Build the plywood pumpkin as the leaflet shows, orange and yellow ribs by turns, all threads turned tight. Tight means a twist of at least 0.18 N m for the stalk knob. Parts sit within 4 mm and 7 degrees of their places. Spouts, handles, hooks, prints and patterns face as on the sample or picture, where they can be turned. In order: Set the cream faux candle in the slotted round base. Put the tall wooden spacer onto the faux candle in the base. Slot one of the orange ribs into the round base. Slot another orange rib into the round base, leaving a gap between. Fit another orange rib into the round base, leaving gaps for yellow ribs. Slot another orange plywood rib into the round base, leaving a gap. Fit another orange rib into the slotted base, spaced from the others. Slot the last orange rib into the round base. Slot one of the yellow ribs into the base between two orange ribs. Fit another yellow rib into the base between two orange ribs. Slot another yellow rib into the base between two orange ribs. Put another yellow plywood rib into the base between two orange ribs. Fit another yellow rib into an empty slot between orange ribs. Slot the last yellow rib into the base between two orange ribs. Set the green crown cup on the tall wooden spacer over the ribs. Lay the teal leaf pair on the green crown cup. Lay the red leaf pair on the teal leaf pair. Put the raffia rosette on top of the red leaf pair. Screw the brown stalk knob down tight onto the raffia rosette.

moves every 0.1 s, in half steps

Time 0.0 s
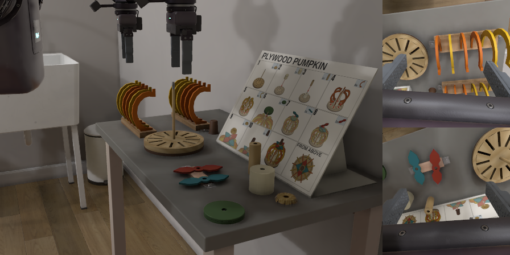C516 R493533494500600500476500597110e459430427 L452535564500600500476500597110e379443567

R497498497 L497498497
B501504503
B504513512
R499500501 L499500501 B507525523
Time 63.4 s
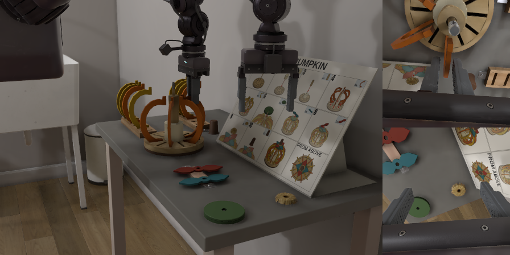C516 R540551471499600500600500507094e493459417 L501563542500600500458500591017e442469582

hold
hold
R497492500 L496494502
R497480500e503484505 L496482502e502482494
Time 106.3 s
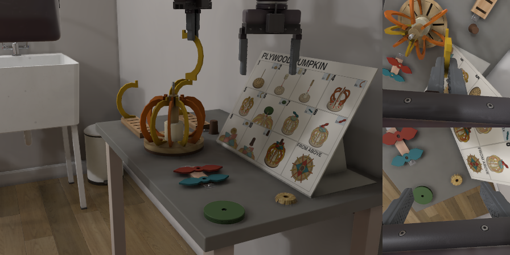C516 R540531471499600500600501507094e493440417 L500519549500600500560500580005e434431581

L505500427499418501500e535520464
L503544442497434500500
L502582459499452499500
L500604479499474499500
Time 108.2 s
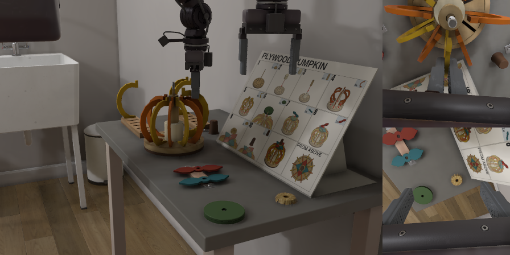C516 R540531471499600500600500507094e493440417 L502558535500600500509500600005e448456575

hold
L496502502
L496506502
L496508502
L497508500
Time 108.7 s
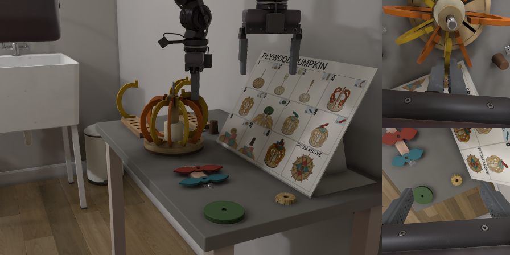C516 R540531471499600500600500507094e493440417 L502559535500600500509500600005e448456575

L497508500
L497508500
L499508501
L497510503
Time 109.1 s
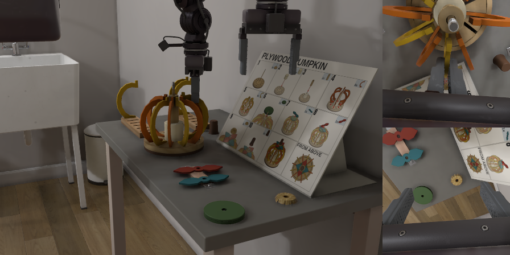C516 R540531471499600500600500507094e493440417 L502561535500600500509500600005e448458575

L496510502
L497508500
L497506500
hold
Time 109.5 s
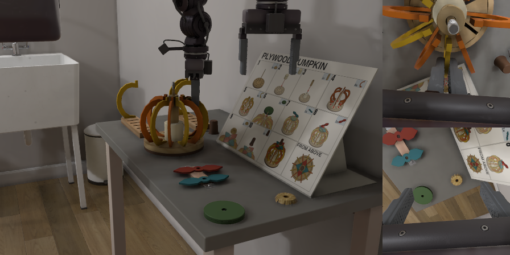C516 R540531471499600500600500507094e493440417 L502563535500600500509500600005e449459575

hold
hold
hold
L497500500500500500512
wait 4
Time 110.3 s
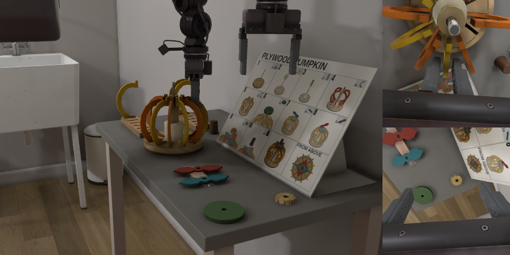C516 R540531471499600500600501507094e493440417 L502563535500600500509500600017e449459575

hold
L496490502
L496474502
L496456504
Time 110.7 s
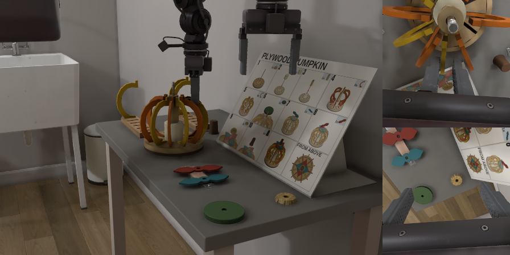C516 R540531471499600500600501507094e493440417 L502560535500600500509500600017e448458575

L491438510500498500500e488460508
L473444527500494500500
L451466553500488500500
L434486575500482500500
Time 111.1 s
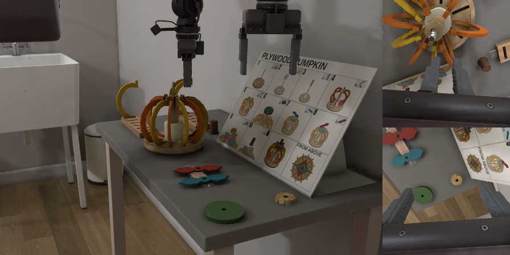C516 R540531471499600500600501507094e493440417 L495550543500600500502500600017e442451583

L422496588500480500500
L418500593500478500500e427494580
L416500592500478500500e420492573
L418498590500480500500e414498568
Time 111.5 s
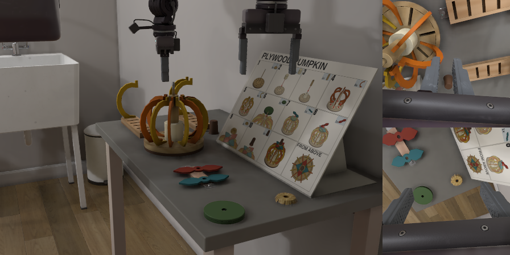C516 R540531471499600500600501507094e493440417 L477550563501600500486500599017e425449601

L416500592500480503500e408504562
L415500593500478503500e401508554
L418500593500478500500e395510546
L418500593500478500500e392514538
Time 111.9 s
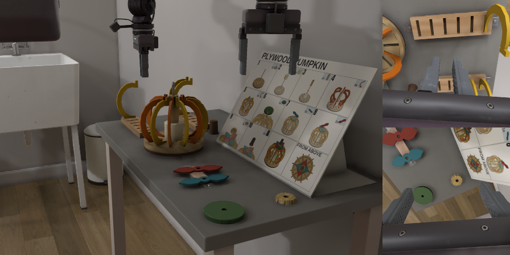C516 R540531471499600500600501507094e493440417 L462550581500600500472500596017e402450614

L418498590500478500500e394520526
L427500580501482501500
L442502563501486501500
L461508541501490501500
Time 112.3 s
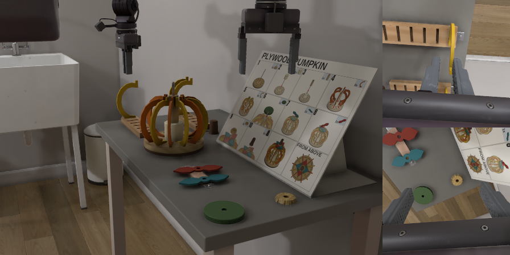C516 R540531472500600500600500507094e493440417 L445551599500600500458500591017e380455618

L483520517
L496520504
L500510500
hold
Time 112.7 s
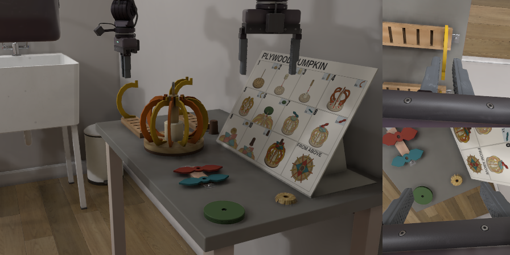C516 R540531472499600500600501507094e493440417 L444554601500600500457500590017e378457619

hold
hold
hold
hold
L500498497
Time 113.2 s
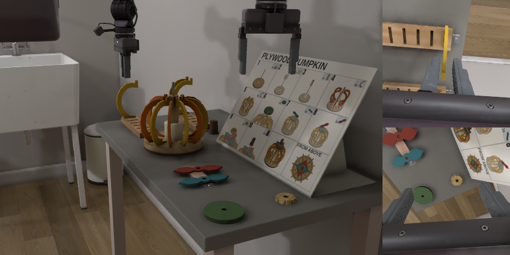C516 R540531472500600500600500507094e493440417 L444554601500600500457500590017e378457619

hold
hold
hold
L497518497
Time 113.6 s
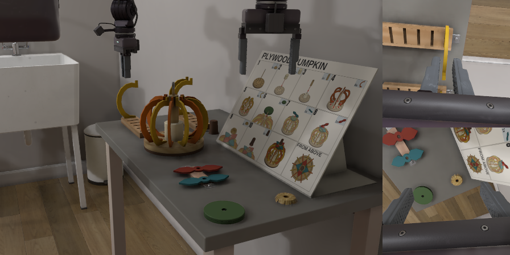C516 R540531472500600500600500507094e493440417 L444554600500600500457500590017e378457619

L498538496e516520503
L499546499e512528505
L500540500499500499483e507528504
L499524499
